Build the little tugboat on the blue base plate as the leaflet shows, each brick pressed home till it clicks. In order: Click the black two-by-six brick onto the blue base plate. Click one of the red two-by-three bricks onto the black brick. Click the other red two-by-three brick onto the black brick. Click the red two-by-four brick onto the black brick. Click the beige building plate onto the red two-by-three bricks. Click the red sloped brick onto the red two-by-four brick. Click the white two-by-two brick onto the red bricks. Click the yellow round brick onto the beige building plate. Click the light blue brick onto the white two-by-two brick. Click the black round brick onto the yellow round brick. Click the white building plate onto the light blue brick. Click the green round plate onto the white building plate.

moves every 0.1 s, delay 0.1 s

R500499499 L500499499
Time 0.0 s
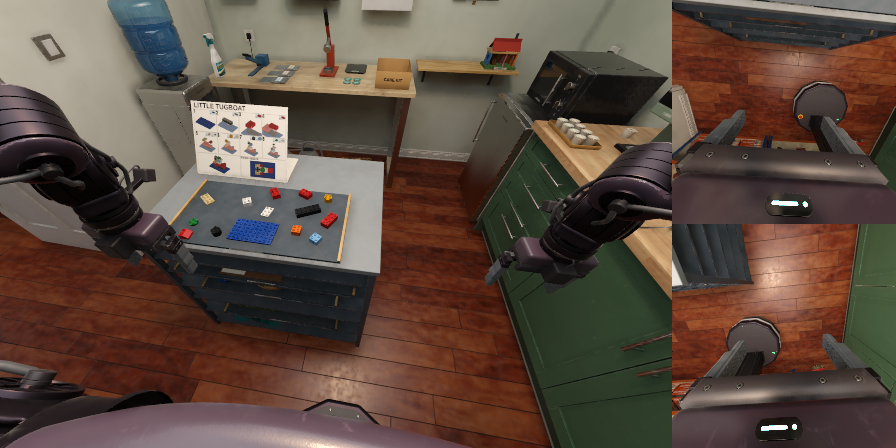C549 R601624314500600500599500484110e624525249 L418608316500600500599500485110e387514252

B503501500
B509505498
B518509497
B527514496
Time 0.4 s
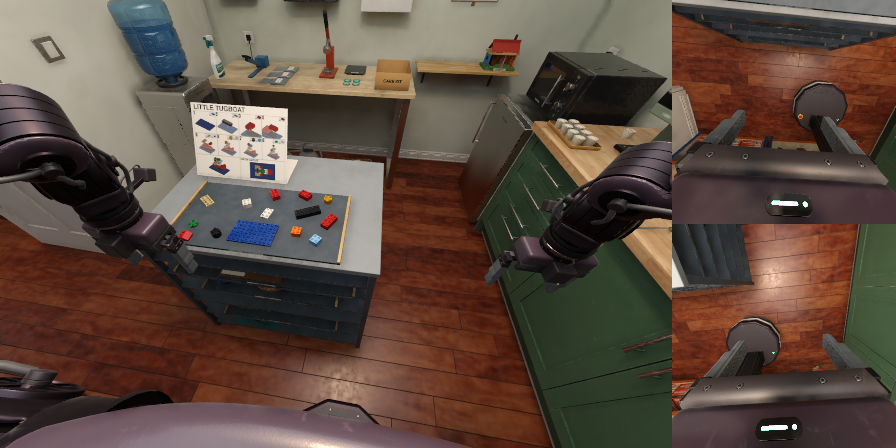C548 R601624315500600500599500484110e623525251 L418607317500600500599500484110e387514253

B535517495
L498502502 B541520493
B545522492
B547524492
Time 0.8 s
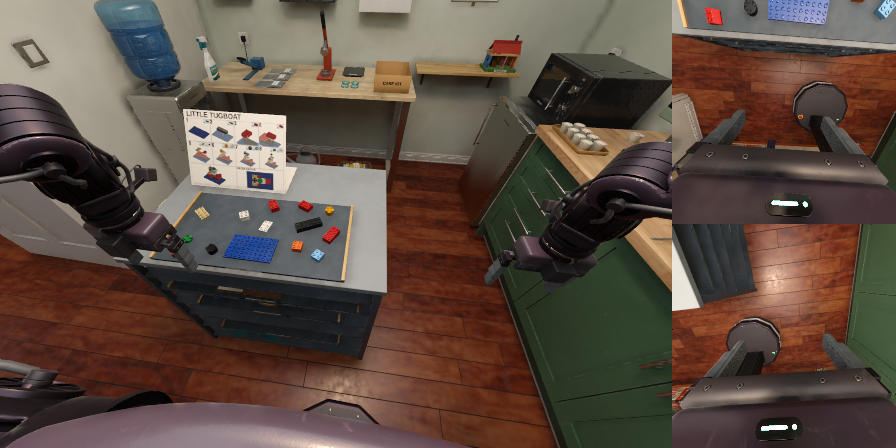C549 R601624315500600500599500484110e624525248 L418608317500600500599500484110e388514250

B549525492
B548524492
B546523493
B541521493
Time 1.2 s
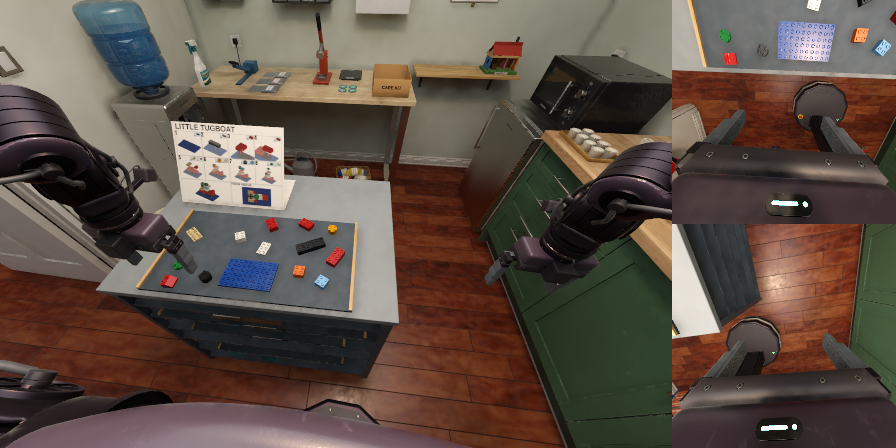C549 R601624314500600500599500484110e624525249 L418608316500600500599500484110e387514252

B536518494
B529514495
B521510497
B512506498
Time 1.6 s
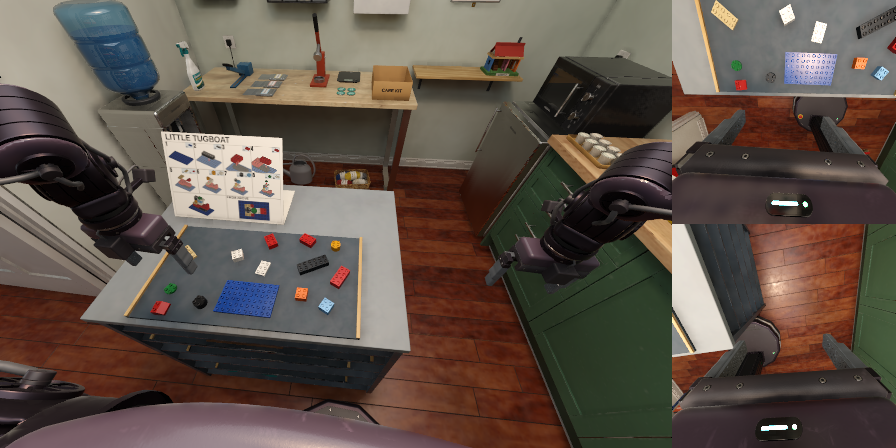C549 R601624313500600499599500484110e625525246 L418608316500600500599500484110e388514249

hold
hold
hold
hold
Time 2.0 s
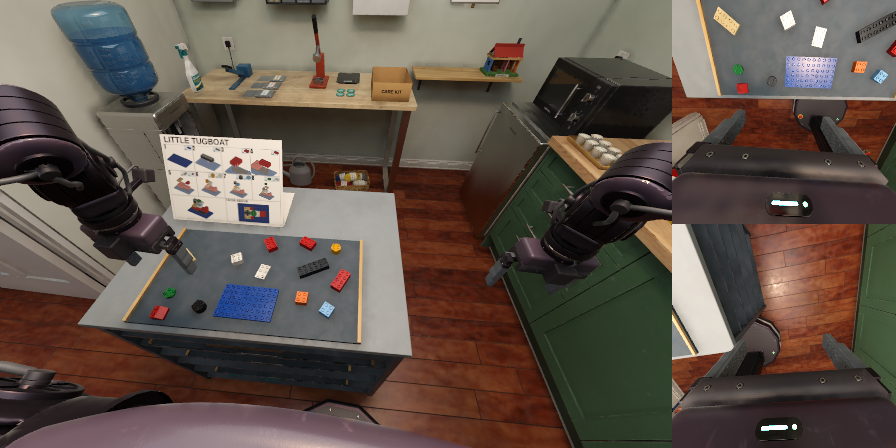C549 R601624314500600500599500484110e624525249 L418608316500600500599500484110e387514251

hold
hold
hold
hold
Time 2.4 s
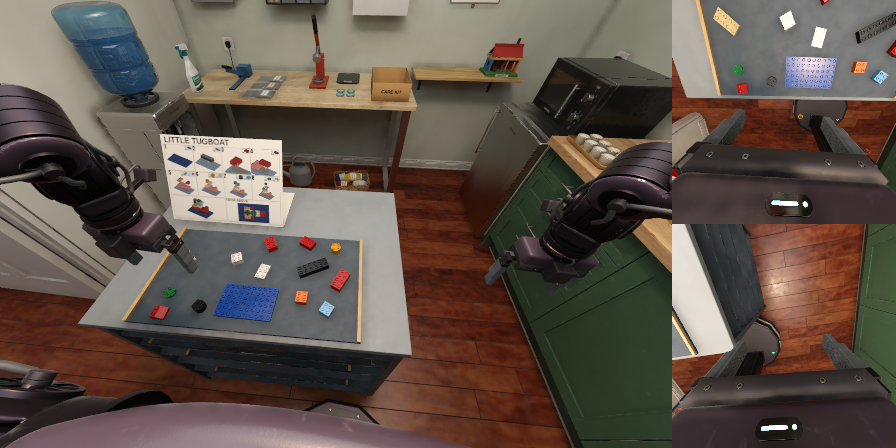C549 R601624314500600499599500484110e624525249 L418608316500600500599500484110e387514252

hold
hold
hold
L500500500
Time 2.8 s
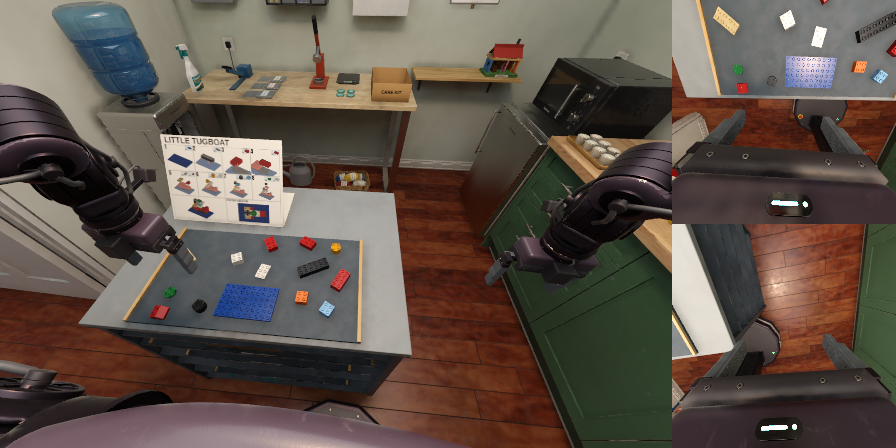C549 R601624314500600500599500484110e624525250 L418608316500600500599500484110e387514252

L499502501500499498500
L499503501501498496500
L499504502502498495500e490515498
L500507503502498493500e488520499
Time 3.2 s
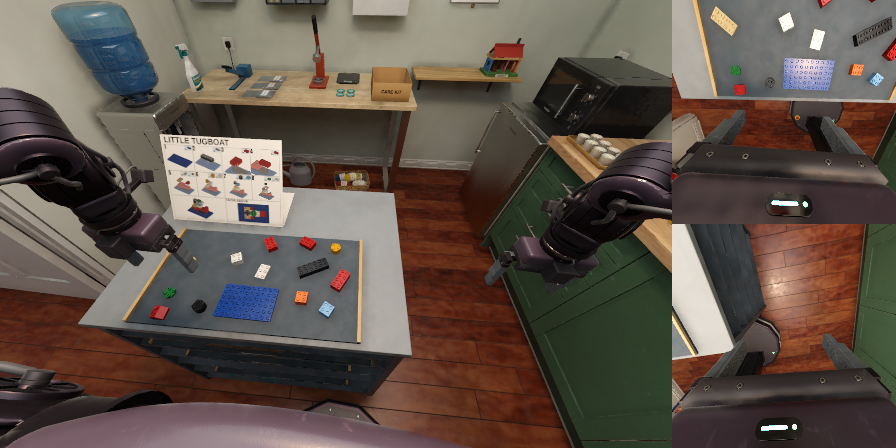C549 R601624314500600500599500484110e624525249 L418609317504600501599496486110e386515251

L500510504502497492500e487523499
L502512506502497491500e486527499
L506515507501498490500e486531502
L510518508501499489500e487536506
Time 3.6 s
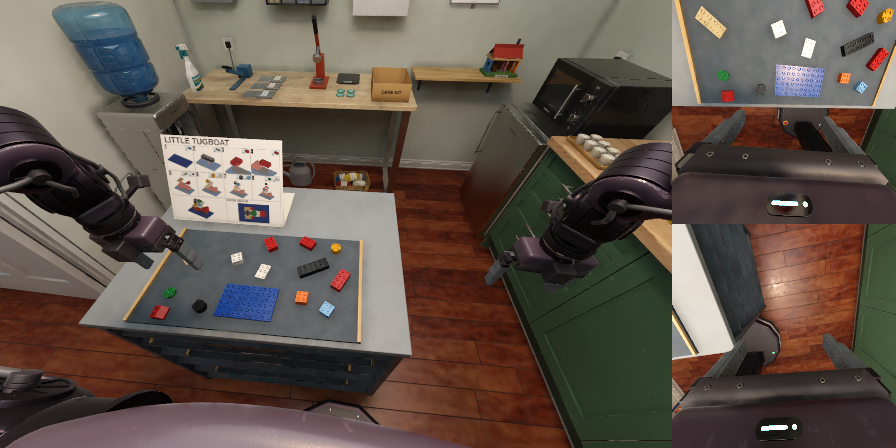C549 R601624314500600500599500484110e624525250 L419614320517598504598484490110e380526250

L514520509501500488500e488539508
L520523510501502488500e490542512
L526525510501504488500e494544517
L533525511500505488500e497545522
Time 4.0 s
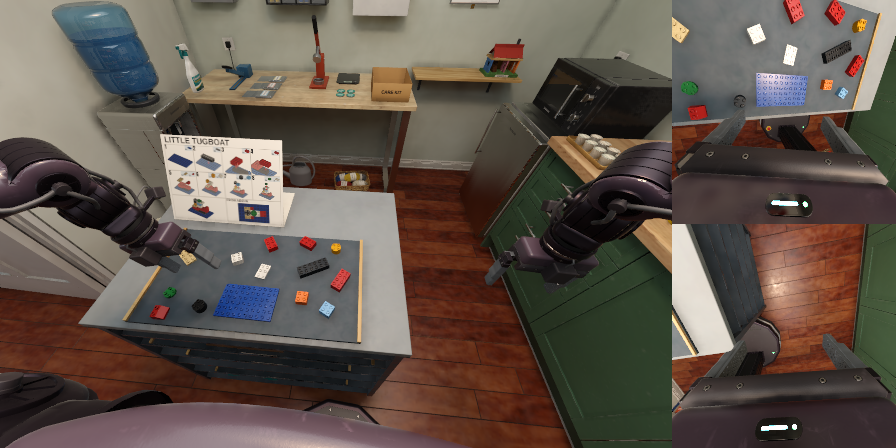C549 R601624314500600500599500484110e624525250 L426624325535594504593466488110e375542253

L539524512500507489500
L544524511500510491500e507540533
L549523509501512493500e512536539
L552520509501514495500e517528541
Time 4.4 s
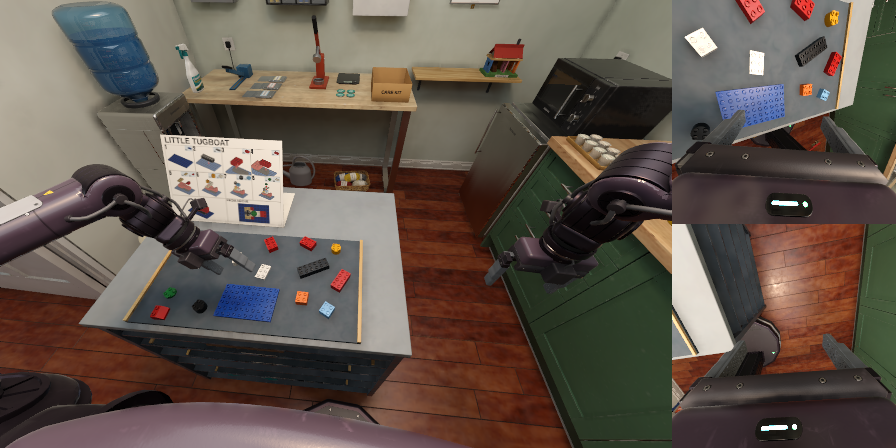C549 R601624314500600500599500484110e624525249 L445636330550587498584451477110e376562264

L552517507502516497500e522523545
L550515506503517500500e526515545
L547514504503518502500e530509545
L542511505504519504500e533502544
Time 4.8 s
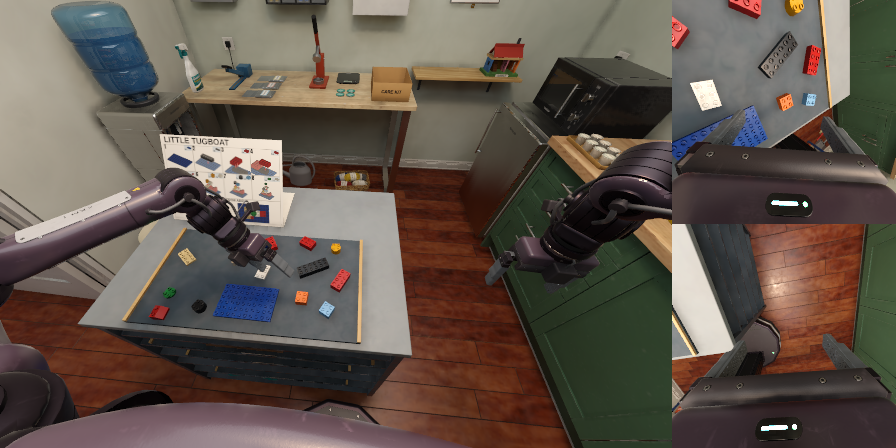C549 R601624314500600500599500484110e624525249 L467643334550586487574450455110e385571283

L536510505506518506500e535496542
L529508506507518508500e536490538
L522506508508517510500e537484535
L516504511508516511500e537481530
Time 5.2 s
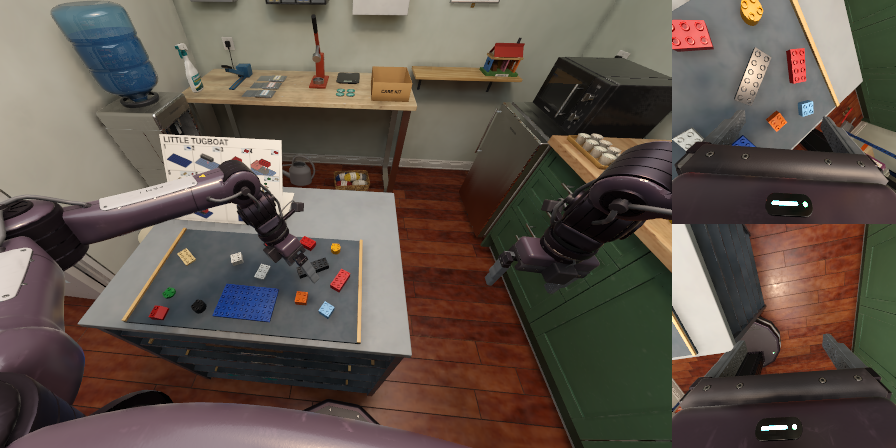C549 R601624314500600500599500484110e624525249 L481647336539590482564460434110e399569301

L510502513509515511500e535481525
L506500514509513511500e532480519
L502499515508511510500e529480517
L499497515508510510500e527482512
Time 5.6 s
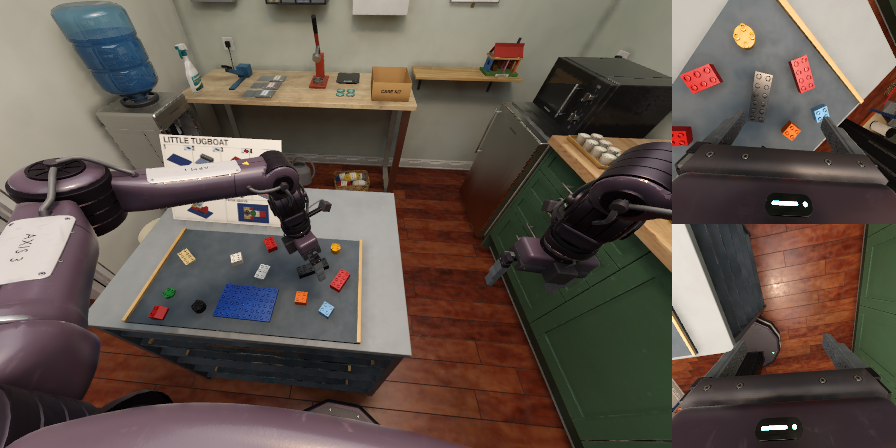C549 R600624314500600500599500484110e623525249 L486649343517598489550482415110e414560311

L497495514507509509500e524482509
L496495513506506507500e519485506
L497495511505504506500e516491505
L498496507504503504500e513495504
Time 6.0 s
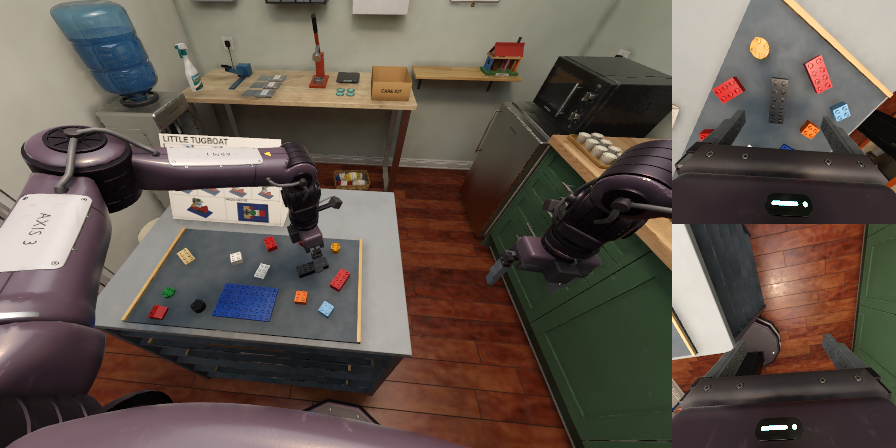C549 R600623314500600500599500484110e623525248 L485647350503600498541496409110e423551315

L498498503502502502500e507496502
hold
hold
hold
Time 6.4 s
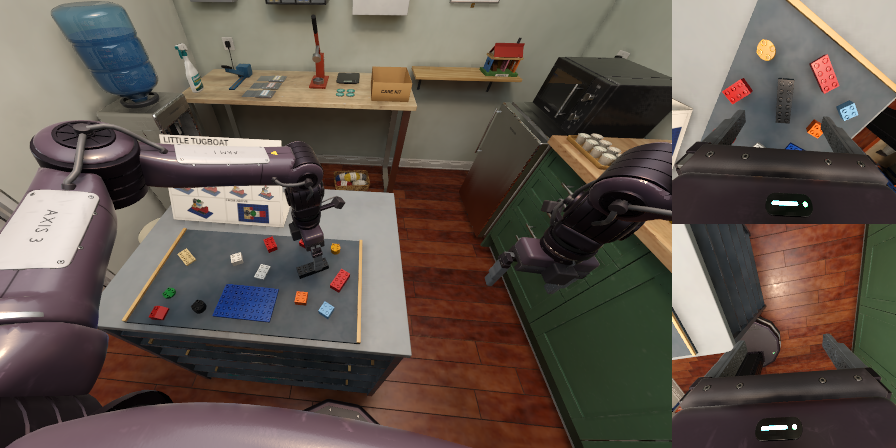C549 R600624314500600500599500484110e623525249 L485647352500600500538500408110e426550316

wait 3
L498499498
hold
hold
L499500499500500500460
L499507499500500500460
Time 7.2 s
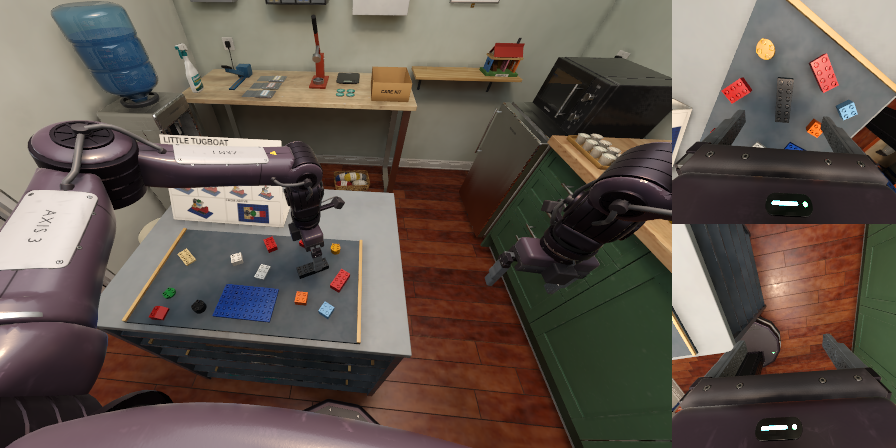C549 R600624314500600500599500484110e623525249 L485647351500600500538500408110e426550316

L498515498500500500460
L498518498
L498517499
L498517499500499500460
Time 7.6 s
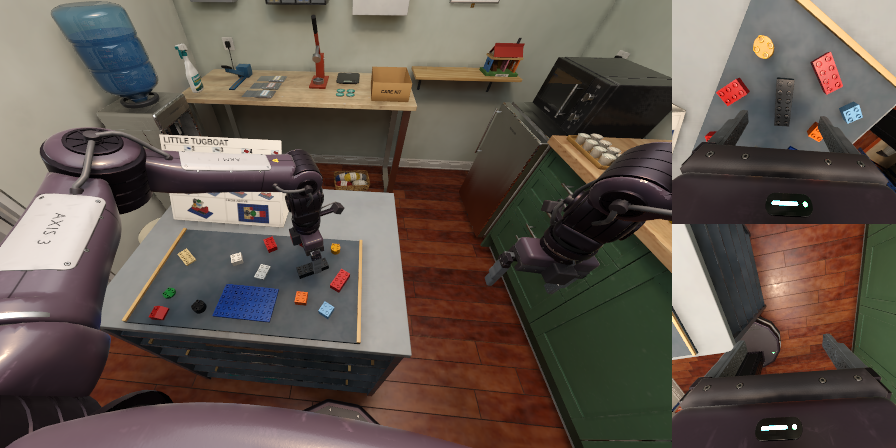C549 R600624314500600500599500484110e623525249 L485652351500600500539500408094e426553316

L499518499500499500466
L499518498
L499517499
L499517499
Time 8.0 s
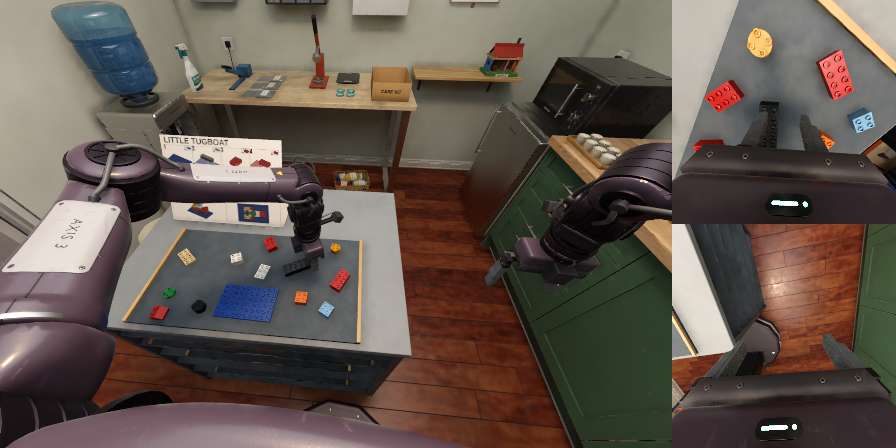C549 R600624314500600500599500484110e623525249 L484660351499600499539500408046e428558317

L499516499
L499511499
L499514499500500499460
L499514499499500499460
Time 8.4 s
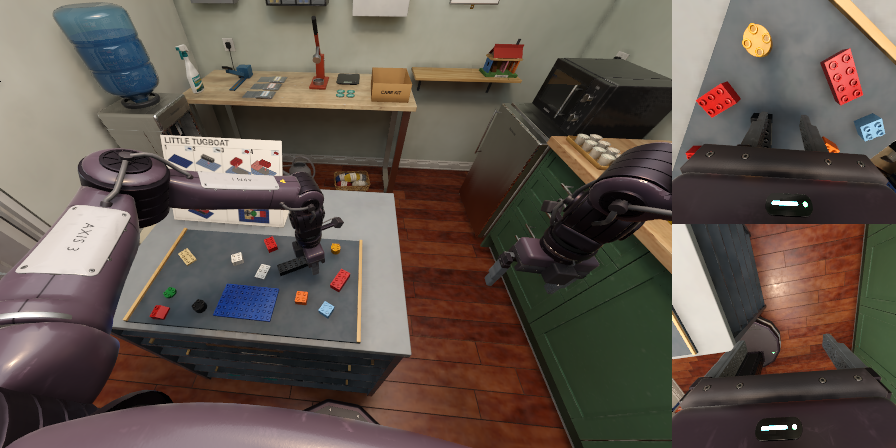C548 R601624314500600500599500484110e623525250 L484665353499600501540501408046e429561319

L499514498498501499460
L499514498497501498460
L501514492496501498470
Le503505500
